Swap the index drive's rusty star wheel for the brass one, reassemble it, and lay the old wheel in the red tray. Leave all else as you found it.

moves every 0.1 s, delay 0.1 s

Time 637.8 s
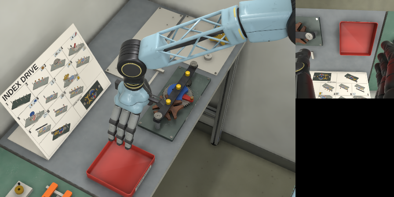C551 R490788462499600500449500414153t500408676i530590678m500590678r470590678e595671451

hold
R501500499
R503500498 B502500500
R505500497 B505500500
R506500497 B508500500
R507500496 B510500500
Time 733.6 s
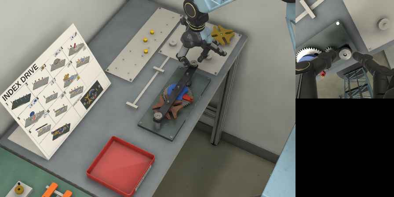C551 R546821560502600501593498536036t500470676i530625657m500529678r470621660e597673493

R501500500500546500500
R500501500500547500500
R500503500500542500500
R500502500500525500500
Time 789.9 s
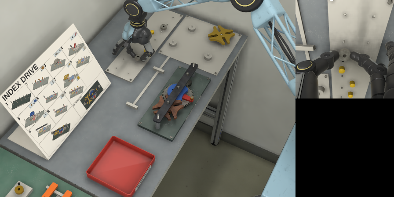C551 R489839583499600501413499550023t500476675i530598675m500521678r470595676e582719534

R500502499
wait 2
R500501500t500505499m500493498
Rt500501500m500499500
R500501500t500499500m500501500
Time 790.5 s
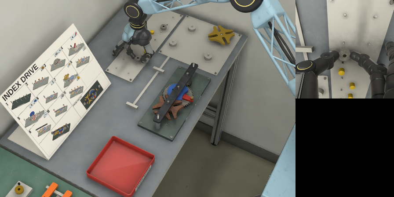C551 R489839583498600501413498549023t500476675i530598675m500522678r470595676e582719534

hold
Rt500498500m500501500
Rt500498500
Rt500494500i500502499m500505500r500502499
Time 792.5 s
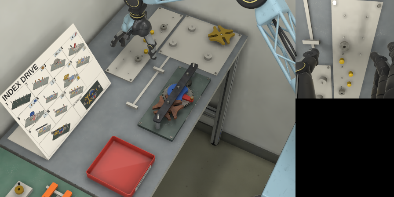C551 R489827583498600501413498549137t500420680i530598675m500580682r470593679e585713532

Rt500491497
hold
R501499498t500500499i500498500m500499500r500499499
R507497489t500505499i500495500m500495500r500495500
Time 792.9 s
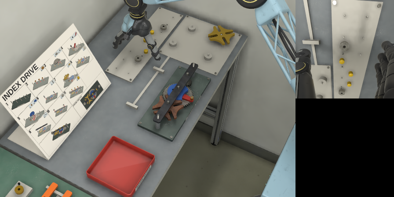C551 R489827583498600501413498549153t500407676i530590678m500590678r470590678e585713532

R515493479t500508499i500492500m500491500r500492500
R523488468t500509499i500490500m500490500r500490500
R529486460t500510500i500490500m500490500r500490500
R532485453499500499500t500509500i500490500m500490500r500490500
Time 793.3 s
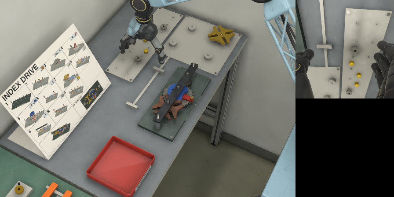C551 R497823573498600502413498549139t500417676i530580678m500579678r470580678e590704528

R535484450t500507500i500490500m500490500r500490500e527462475
R535486449t500506500i500489500m500489500r500489500e527465474
R535489449498501499500t500506500i500489500m500489500r500489500
R531493451t500507500i500489500m500489500r500489500
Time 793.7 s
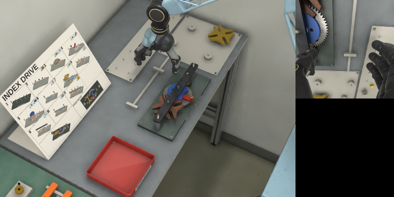C551 R512817551498600502413498549117t500426676i530567678m500566678r470567678e601686516

R529497456t500508500i500489500m500489500r500489500
R525501462t500509499i500489500m500489500r500489500
R520503468t500509500i500488500m500489500r500488500
R514506477t500510500i500488500m500488500r500488500
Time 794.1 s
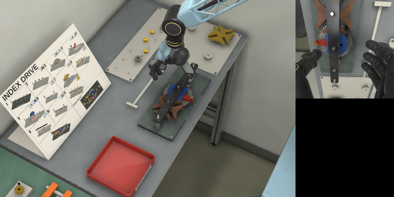C551 R524817533499600501413499550095t500435676i530553678m500553678r470553678e609675503

R509509484499500499500t500510500i500490500m500495500r500490500
R504507492t500511500i500495500m500495500r500495500e500502503
R501502498t500510500i500497500m500496500r500497500
Rt500510500
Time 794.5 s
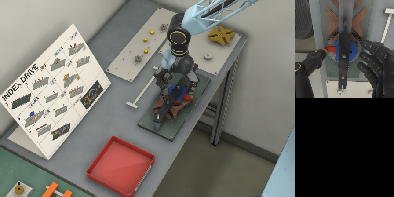C551 R527819527500600500413500550076t500446676i530543678m500545678r470543678e610673501

Rt500500499m500499500
Rt500503499i500497499m500497499r500497499
Ri500499500m500499500r500499500
R500507500t500506500i500496500m500496500r500496500
R500517499t500508500i500493500m500493500r500493500
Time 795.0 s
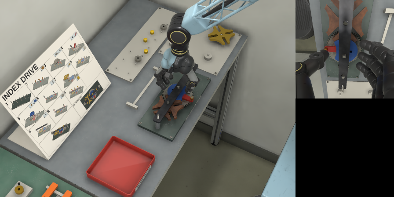C551 R527819527500600500413500550067t500451676i530541678m500541678r470541678e610673501

R500520499t500511500i500490500m500490500r500490500
R500517499t500512500i500489500m500489500r500489500
R500510499t500512500i500488500m500488500r500488500
Rt500512500i500488500m500488500r500488500
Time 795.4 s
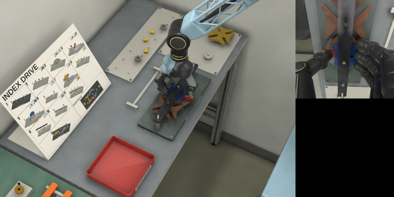C551 R527827527500600500413500550047t500461676i530532678m500532678r470532678e607676504

Rt500512500i500489500m500489500r500489500
Rt500512500i500495500m500495500r500495500
Rt500502499i500499499m500498499r500498499
Rt500510496i500494497m500494497r500494497
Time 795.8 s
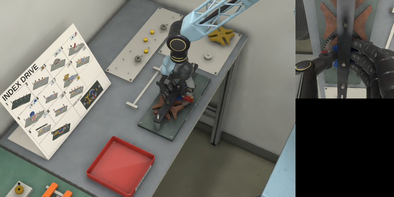C551 R527827527500600500413500550026t500473677i530522679m500522679r470522679e606676505

Rt500518492i500489495m500488495r500488495
Rt500521491i500487495m500487495r500487495
Rt500522491i500486496m500486496r500486496
hold
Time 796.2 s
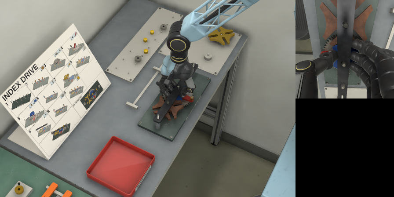C551 R527828527500600500413500550024t500474675i530521678m500521678r470521678e606677505

hold
Rm500486495r500486495
R501496500
R501491500
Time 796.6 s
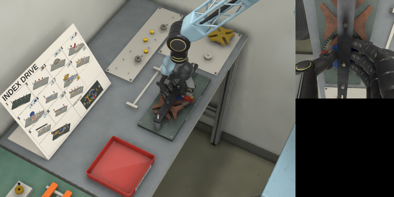C551 R527828527500600500413500550024t500474675i530521678m500521678r470521678e606676505

R500483500
R500476500
R492477506
R479483514
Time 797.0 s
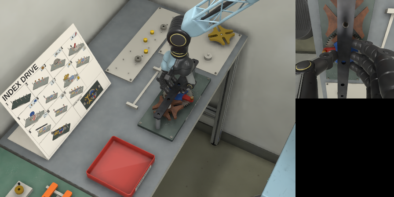C551 R527821527500600500413500550024t500474675i530521678m500521678r470521678e609674502

R467493521e485516518
R463503524
R464512524
R466519520
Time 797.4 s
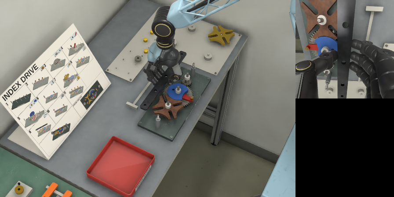C551 R513820536500600499413500550024t500474675i530521678m500521678r470521678e603680508

R471522517
R476522514
R481520511
R486520508
